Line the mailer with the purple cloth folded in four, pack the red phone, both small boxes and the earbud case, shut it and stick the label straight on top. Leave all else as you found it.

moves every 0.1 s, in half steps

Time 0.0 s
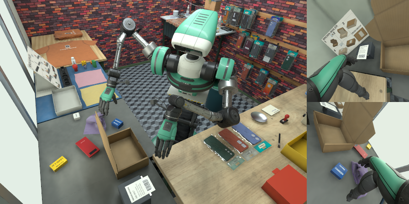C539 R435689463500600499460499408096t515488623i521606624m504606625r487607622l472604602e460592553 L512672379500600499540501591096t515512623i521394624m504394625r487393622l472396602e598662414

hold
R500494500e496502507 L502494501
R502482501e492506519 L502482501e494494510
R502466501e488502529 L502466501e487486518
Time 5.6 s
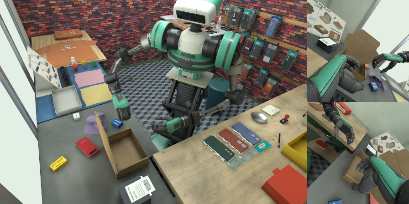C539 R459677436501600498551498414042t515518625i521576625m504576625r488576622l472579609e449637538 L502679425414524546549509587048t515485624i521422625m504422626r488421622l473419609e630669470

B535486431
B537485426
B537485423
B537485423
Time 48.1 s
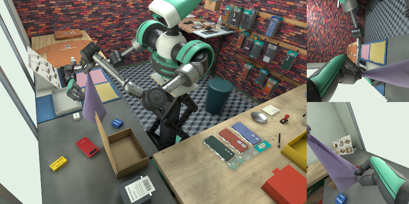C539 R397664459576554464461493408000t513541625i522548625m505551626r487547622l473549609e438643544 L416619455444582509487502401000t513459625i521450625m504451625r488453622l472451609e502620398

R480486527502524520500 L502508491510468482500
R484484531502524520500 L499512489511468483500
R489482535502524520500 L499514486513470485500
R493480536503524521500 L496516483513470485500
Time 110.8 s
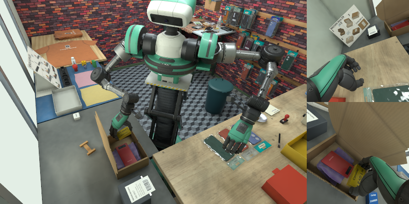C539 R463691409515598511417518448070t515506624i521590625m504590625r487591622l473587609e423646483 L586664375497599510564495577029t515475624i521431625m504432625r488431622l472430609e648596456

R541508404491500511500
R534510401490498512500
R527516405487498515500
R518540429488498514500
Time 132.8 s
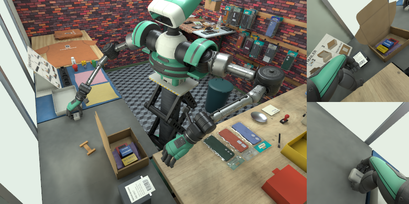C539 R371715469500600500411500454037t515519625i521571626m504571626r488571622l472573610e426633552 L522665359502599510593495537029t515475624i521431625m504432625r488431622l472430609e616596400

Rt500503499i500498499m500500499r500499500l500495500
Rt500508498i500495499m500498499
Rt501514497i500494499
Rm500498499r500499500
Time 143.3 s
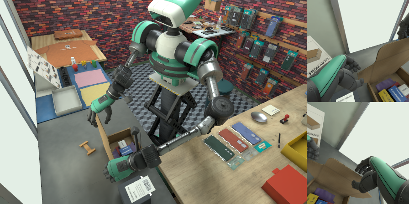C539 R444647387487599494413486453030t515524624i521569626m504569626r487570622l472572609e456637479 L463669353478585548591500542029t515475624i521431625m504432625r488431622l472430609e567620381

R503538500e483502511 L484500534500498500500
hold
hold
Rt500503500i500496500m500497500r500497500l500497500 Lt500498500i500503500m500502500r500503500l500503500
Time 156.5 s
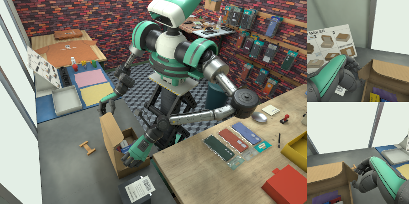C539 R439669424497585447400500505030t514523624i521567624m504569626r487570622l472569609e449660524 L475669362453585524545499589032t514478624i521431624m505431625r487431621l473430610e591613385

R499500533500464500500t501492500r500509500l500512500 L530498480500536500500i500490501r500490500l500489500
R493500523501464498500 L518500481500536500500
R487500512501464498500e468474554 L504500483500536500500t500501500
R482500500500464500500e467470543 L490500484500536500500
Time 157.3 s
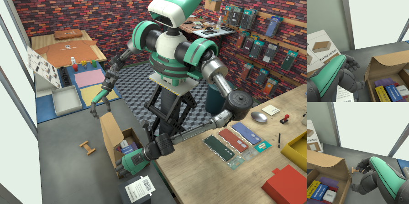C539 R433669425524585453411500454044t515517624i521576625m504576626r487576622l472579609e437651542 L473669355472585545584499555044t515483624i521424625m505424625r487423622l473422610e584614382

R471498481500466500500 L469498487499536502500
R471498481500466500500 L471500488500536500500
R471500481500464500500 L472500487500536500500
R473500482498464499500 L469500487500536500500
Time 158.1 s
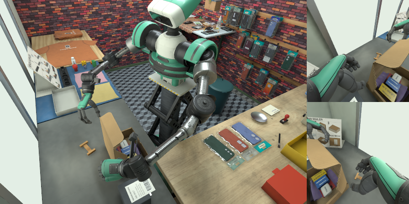C539 R422669418544585470443501418044t515517624i521576625m504576626r487577622l472579609e429642537 L462668351495585553600500509044t515483624i521424625m505424625r487423622l473422610e549619382

hold
hold
L503500500498500499500
hold
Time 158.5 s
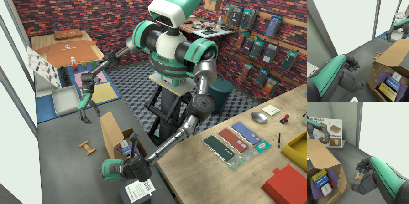C539 R423668418543585470443500418044t515517624i521576625m504576626r487577622l472579609e429642536 L462668351495585553600500509044t515483624i521424625m505424625r487423622l473422610e548619383

hold
hold
R517500489500504500500 L499498517500504500500
R536498478500506500500e504506485 L497498534500506500500
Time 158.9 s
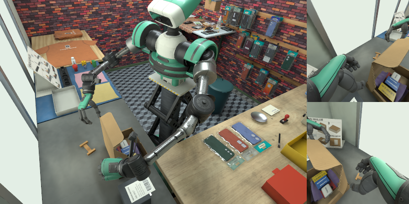C539 R425669416543585469441500419044t515517624i521576625m504576626r487577622l472579609e429642536 L461668353496585553600500507044t515483624i521424625m505424625r487423622l473422610e548619383

R549498473499506502500e505508478 L498498546500506500500
R550498472t500501500i500499500m500499500l500499500 L503498552t500499500r500501500
R551502470497500503500 L504500558500500503500i500501500
R550502472496500505500 L503500555498500506500
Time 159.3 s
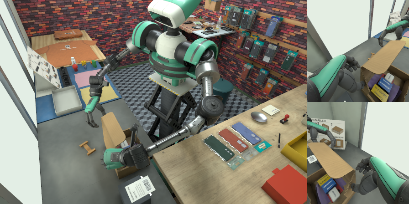C539 R435668410541585467440498420044t513517624i521576625m504576626r487577622l472578609e431644531 L462668364496585552600501505044t513483624i521424625m505424625r487424622l473422610e557620381

R533502483 L502500535
Rt503502500 L500500516
R503500497t505502500 Lt503498500
Lt504497500
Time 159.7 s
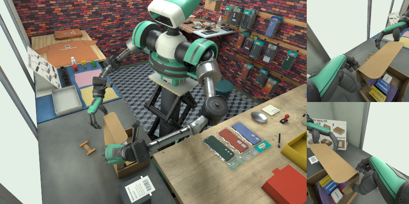C539 R438669409540585467440497420044t512517624i521575625m504575626r487577622l472578609e432646529 L462669367496586552600502505045t512484624i521424625m505424625r487424622l473422610e561621381

Rt506503500 Lt505497500
Rt506503500
Rt506503500 Lt505496500
R501500498500500500500t506503500 Lt505496500
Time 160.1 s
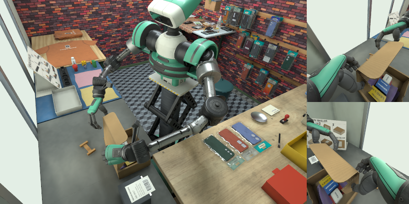C539 R438669409540585467440497420043t513517624i521575625m504575626r487577622l472578609e432646529 L462669367496586552600502505044t514483624i521425625m505424625r487424622l473422610e561621381

Rt506503500 Lt505496500
R506500502499500502500t506503500 L503502503500498503500e510494498
R524510512494500510500 L522510511495498512500t505497500
R544520522489500519500t506502501m500501500 L542518522488500521500
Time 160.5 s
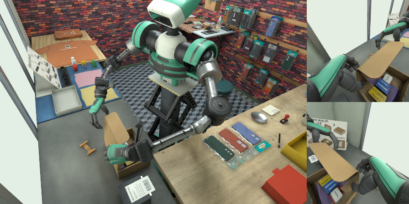C539 R440670410536586465440492420042t516519624i521575625m504575626r487577622l472578609e432646530 L465670368491586550600508505043t516482624i521425625m505424625r487424622l473422610e565620381

R553526527487500525500 L551526527485500524500
R553530527485500527500t504500501i500501501r500501500l500501500 L551530527485500527500t503499500i500499500m499499500r500499500l500499499
R546534526485500527500i500501500 L546536523485500527500t502500500
R542540525485500527500t502498500i500502500m500501500l500502500 L543542520487500525500t501502500i500499500r500498500
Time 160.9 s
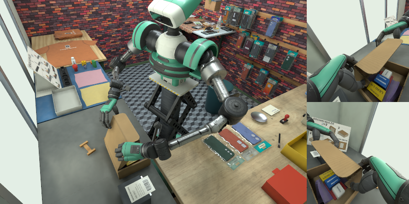C539 R450676415519588456444473422043t518519625i521577626m504576626r487577622l472579609e438652539 L474676374474588540596527503043t518481624i521423625m504423625r487423622l473421609e583623384

R538546524485500527500t501498500l500501500 L540546518487500525500t500502500i499499501l500499500
R534550521485500527500t500497499i500501500m500502500r500501500l500501500 L537550515485500527500t500503500i499498501m500498500r500498500l500498500
R530554517485500527500t499498499i500501500l500501500 L532554514485500527500t500503500
R527544520485500524500t499497499i500502500m500502500r500502500l500502500e551524535 L527552512487500525500t500503500
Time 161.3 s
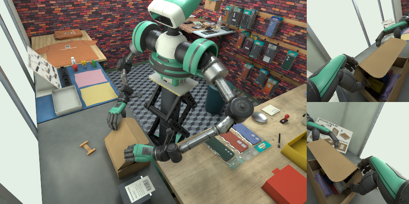C539 R456686419502585447451455426048t517515624i521579625m504578626r487578622l473580609e449659546 L481686377457585532589545499048t516484624i521421626m504422625r487421622l473419609e593627390

R520500535e523502541 L517534504t500502500
R520456548499502502500t500499500e496484541 L510514495t500501500
R538438545502504491500 Lt500501500i500502499
R561442527504504485500i500499500 L501504498500498500500t500499500i500501499r500502500l500502500
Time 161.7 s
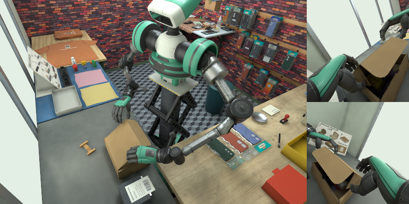C539 R463678428502584445449453428051t516513624i521580625m504579626r487579622l473582609e451658554 L482689376454583530587549498051t516486624i521419626m504421625r487421622l473419609e595630392

R568456497506506490500t499501500 Lt500493499i500504499m500502500r500504500l500504500
R564472468508508499500 L503502497500500500500t500492499
R556488437512508507500e544542398
R548500418512508513500e545532378 Lt500495500i500505500r500502500l500502500
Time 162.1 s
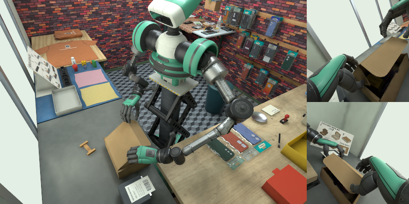C539 R475673419498587451445458428050t515514624i521579625m504579626r487579622l473582609e459666541 L482689376453583530587549498045t515480624i521419625m504421625r487425622l472423609e595630392

R544506411513508516500e546520380 Lt500496500m500503500
R536512423511508515500e544510398
R517526449 Lt500499500i500504500
R498538477500502503500 Lt501501500i500503500m500502500
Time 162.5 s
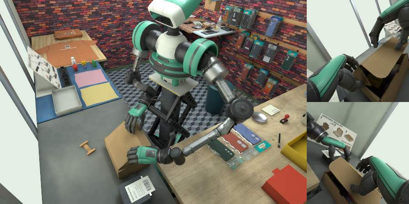C539 R480678405489590457445458427050t515514624i521579625m504579626r487579622l473582609e467668521 L483689376453583530587549498042t515478624i521420625m504422625r487426622l472424609e595630392

R492528494 Lt501502501m500501500
Lt500503501i500501500
Lt500501500i500502500m500502500r500502500l500502500
Rt499500501
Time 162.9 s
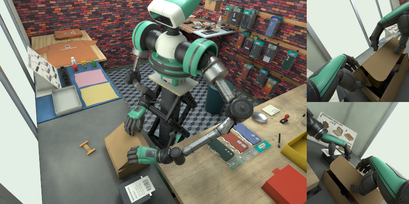C539 R480680405489589456445458428050t515514624i521579625m504579626r487579622l473582609e467669521 L483689376453583530587549498044t515480624i521421625m504423626r487427622l472425609e595630392

hold
hold
L490484497t500502501i500501500m501500500r500499500l500499501e497508503
L478462489498502499500t500507501i500497500m500495500r500492500l500493501e490506499
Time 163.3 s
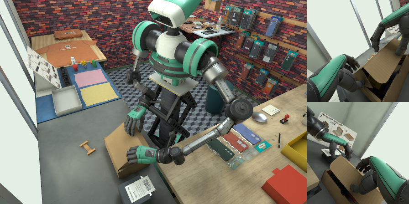C539 R480680405489589456445458428050t515514625i521579625m504579626r487579622l473582609e467669521 L481687376453583530587549498044t515481624i521422625m504424626r487428622l472425609e594630392

R500502500 L468456489493508499500t500512500i500492500m500490500r500487500l501489501
L464468490484518497500t500512500i500491500m500490500r500486500l501489500
R497504500t499500499 L464486496478524495500
L459496499477526493500i500498500l500495499
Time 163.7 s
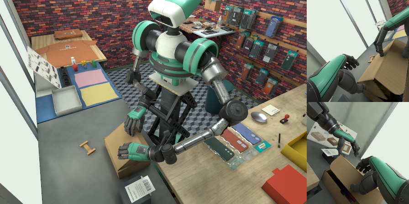C539 R480680405489589456445458428050t515514625i521579625m504579626r487579622l473582609e467668522 L474682374459588525587546481066t515493625i521413625m504413626r487413622l473413610e588631390

L461502503477526493500
R500502500 L466504503475526495500
L469504503475526495500
R500502500 L471506504475526495500
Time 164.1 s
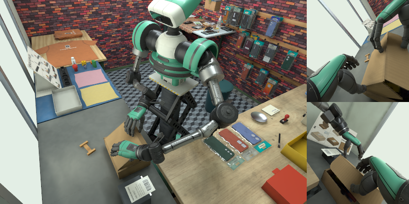C539 R480680405489589456445458428050t515514624i521579625m504579626r487579622l473582609e467668522 L467683374467593516582537457067t515494625i521413625m504413626r487412622l473410609e577632387

L471506504477526493500
L471506504477526493500
R500504500 L469506505477528493500
L469506505475528495500
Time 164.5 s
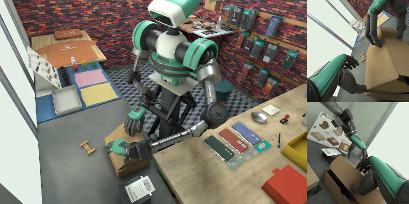C539 R480681405489589456445458428050t515514624i521580625m504579626r487579622l473582609e467668522 L461685375473596506573524436067t515494625i521413625m504413626r487412622l473410609e566632386

L466508506475526495500
L461512506478526495500
L460516511478526495500
L460518513475526495500
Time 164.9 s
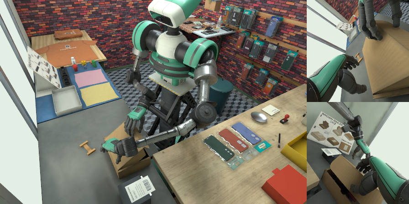C539 R480681405489589456445458428050t515514624i521580625m504579626r487579622l473582609e467668522 L453688376476597494559510420067t515494625i521413625m504413626r487412622l473410609e554632387

Rt499501501 L465520517480522496500
L466522521487514497500e458496506
L464534527493506499500
L458548535497502500500
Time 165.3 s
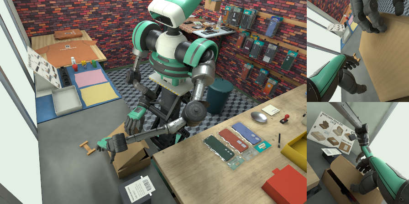C539 R480681405489589456445458428050t515515625i521580625m504579626r487579622l473582609e467669522 L446694380477597488551502414067t515494625i521413625m504413626r487412622l473410609e545632389

L469558534
L493558523
R491508495t499500499 L508542509
R478520486i500499500 L507520504500500500500
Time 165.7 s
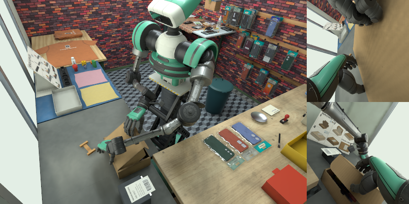C539 R479682404489589456445458428050t515514625i521580625m504579626r487579622l473582609e467669522 L444704384477597488551502414067t515494625i521413625m504413626r487412622l473410609e541636393

R472526484
R470526485
R482528493
R499534502i500501500m500501500r500501500l500501500
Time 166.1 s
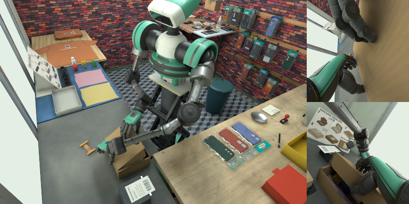C539 R474687402489589456445458428052t516512624i521579625m504579626r487579622l473582609e466668522 L444704385477597488552502414067t515494625i521413625m504413626r487412622l473410609e541636393

R510538506502500501500t498499500i500504500m500504500r500505500l500504500
R512534507t498498500i500505500e503504505
R512524505511502499500t497499500m500503500
R510508501525504498500i500502500
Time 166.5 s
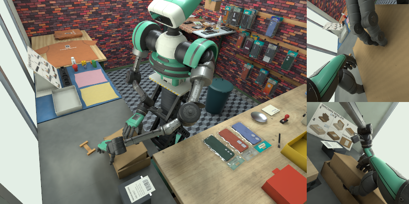C539 R477693404489591461444461427062t515508624i521584625m504586625r487584622l473586609e467669522 L444704385477597488552502414067t515494625i521413625m504413626r487412622l473410609e541637393

R513496498535504496500t497503500 L500500500t501499500
R514492499536504494500t499504500i500499500m500499500r500498500l500498500
R516492500535502493500t501509500i500495500m500497500r500495500l500496500
R517498501536502491500r500500499l500501500 Li501500500
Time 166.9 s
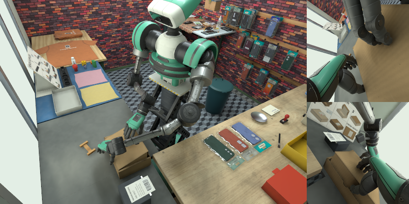C539 R479692404492598485441483421057t514513624i521585625m504586626r487581622l473583609e470668512 L444704385477597488551501414066t515494625i521413625m504413626r487412622l473410609e541637393

R517506504534500487500t502507500i500493500m500495500r500502500
R516518506530500483500t501495500i500499500m500497500e504486464 Li499500500
R515528504523500482500i500499500e488484474 Li499500500
R510534503516500487500e480486480
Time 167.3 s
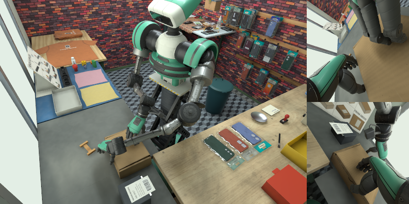C539 R483696406503600504440505420057t515512624i521583625m504583625r487584622l473586609e471665504 L444704385477597488551501414066t515494625i521413625m504413626r487412622l473410609e541636393

R506528502511500493500e483492489
R502514501505500497500
Ri500501500
Ri501501500m501500500
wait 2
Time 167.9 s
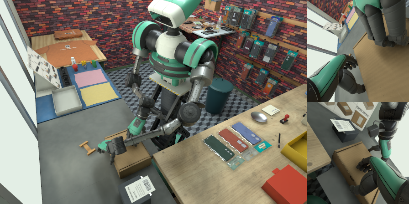C539 R483697406504600506440507421058t515510624i521583625m504583625r487584622l473586609e469664503 L444704385477597488551501414066t515494625i521413625m504413626r487412622l473410609e541637393

hold
Ri500501501 L500502497
Rm500501501
Ri500502501
hold
R500510503
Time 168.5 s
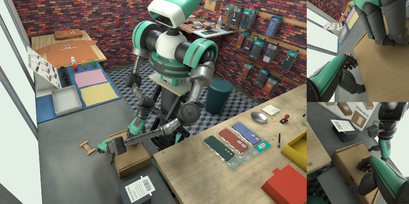C539 R483697406505600506440507421058t515510624i520583626m504583625r487584622l473586609e469664503 L444704385477597488551501414066t515494625i521413625m504413626r487412622l473410609e541637393

R497502503501498498500t500504500i501498500m500497500r500497500l500497500 L498490499
R489474507497498497500t500509500i501491500m500491500r500491500l500491500 L495454496
R471450512488498495500t500512500i500489500m500488500r500488500l500488500 L494424495502498501500t500498500i500503500m500503500r500503500l500502500
R439450522475498492500t500511500i500488500m500488500r500488500l500489500 L500432494504488508500t500492500i500509500m500509500r500509500l500508500e534478479
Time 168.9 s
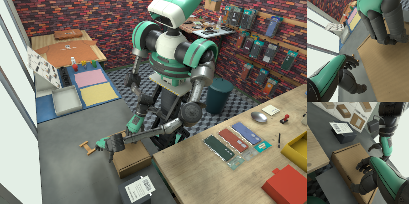C539 R481692407506600502441505420043t515517624i521576626m504576625r487576622l473578609e467664505 L443696384477597488552502415065t515493625i521413625m504413626r487413622l473411609e542634391

R411470535468498491500t500510500i500487500m500488500r500487500l500489500 L510462495508478515500t500489500i500512500m500512500r500512500l500511500
R397478541464498490500t500510500i500489500m500489500r500492500l500489500 L519484490511472517500t500490500i500512500m500512500r500512500l499511500
R397478541462498492500t500509500i500493500m500495500r500494500l500495500 L527494486511470517500t500490500i500512500m500512500r500512500l500511500
R398474540464500493500t500504500i500496500m500496500r500496500l500496500e453486609 L535496483510470519500t500490500i500506500m500506500r500505500l500505500
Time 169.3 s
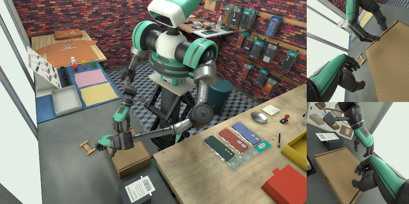C539 R461686414512597477442488419018t515529625i521563626m504563625r487565622l473565609e456665527 L446690382468594490566514426039t515482625i521428626m504428626r487427622l472424609e555635388

R409474536468500494500t500500499m500499500e460480594 L540498481512470520500t500495500r500505500l500505500
R445482522480500496500t500504498i500496498m500497499e476486556 L545498478512470520500t500496499i500504499m500503499l500503500
Rt500501500i500500499m500499500e493494520 L552498476513470519500t500498500i500502500m500502500l500502500
Ri500501500 L557498472511472517500t500494498i500503499m500502499l500501500
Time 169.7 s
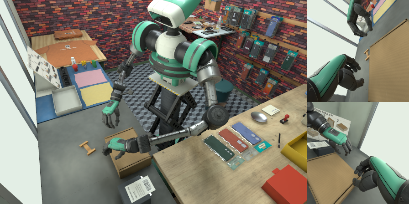C539 R449682419515591462442477422012t516533623i521559624m504561625r487562622l473564609e451662540 L455690378457590490577530444027t515475624i521433625m504432625r487432622l473429609e572637389

L559498471510472519500t501488497i500505499m500503499
L560500472510470519500t499500500i500499500m499500500
L560500472510470519500i500498501m500499501
L563500472510470519500t499506502
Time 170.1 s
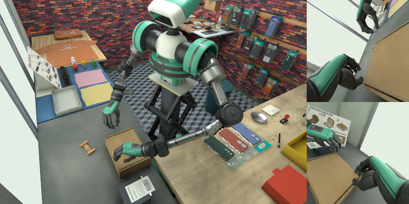C539 R449683418515592463441478422014t515532624i521561625m504561625r487562622l473564609e451662540 L467689372448584487582545465023t515471624i521434625m504433625r487432622l472430609e588637393

L564500470511470517500
L567504470511470517500e558516546
L567506470510470519500e552526557
L566508472510470519500e546540570
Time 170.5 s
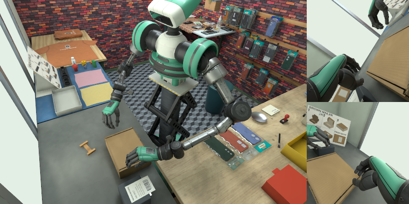C539 R449682418515592463441478422014t515532624i521561625m504561625r487562622l473564609e451662540 L480689365440578481580558487026t515473624i521433626m504432626r487432622l472430609e600640403

L566510472510470519500e535552582
L566512472510470519500e523558590
L564512473510470519500e511558596
L565514476511470517500e502550591
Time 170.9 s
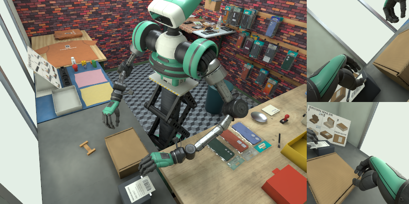C539 R449683418515592463441478422014t515532624i521561625m504561625r487562622l473564609e451662540 L493690359435571474572569509026t515473624i521433626m504432626r487432622l472430609e606651420

L562514476511470517500e494542584
L559512477510470519500
L552510479509472518500
L532508487505482510500e483524545
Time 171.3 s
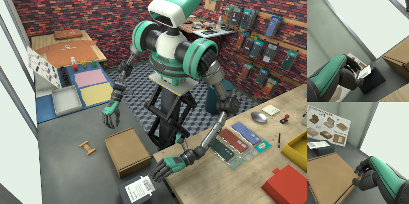C539 R449683418515592463441478422014t515532624i521561625m504561625r487562622l473564609e451662540 L505692353432565465558576528026t515473624i521433626m504432626r487432622l472430609e604659437

hold
hold
L499498502500500500500
hold
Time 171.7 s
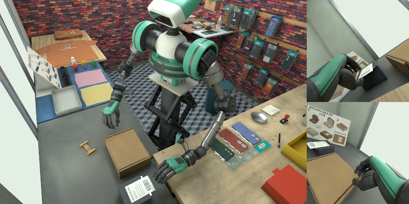C539 R449683418515592463441478422014t515532624i521561625m504561625r487562622l473564609e451662540 L507692352433564463557577531026t515473624i521433626m504432626r487432622l472430609e603660439

L500500500
R500502500 L499500502
L500498503
hold
